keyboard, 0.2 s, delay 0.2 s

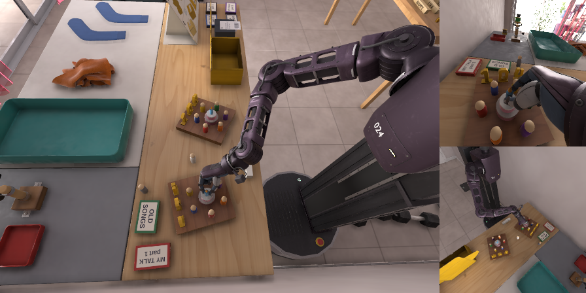R -13 680 195, -14 84 -52, -97 0 25, 3, tips 13 29 105, 13 51 105, 6 38 53, -8 35 48, -18 35 43. Camera 775, 4 88 47, 100 -4 0

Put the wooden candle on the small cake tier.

> f1 x2
